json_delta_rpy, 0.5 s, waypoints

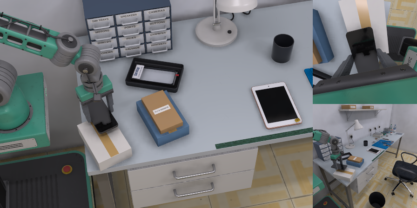R 371 -82 91, 0 1 -100, -95 -33 0, 73. Camera 435 -1204 1474, 7 63 -78, 98 -18 -5

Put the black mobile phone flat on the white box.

{"arm": {"position": {"x": 0.0, "y": -68.1, "z": -5.9}, "rotation": {"roll": -0.3, "pitch": 0.3, "yaw": -0.5}, "grip": 0.58}}
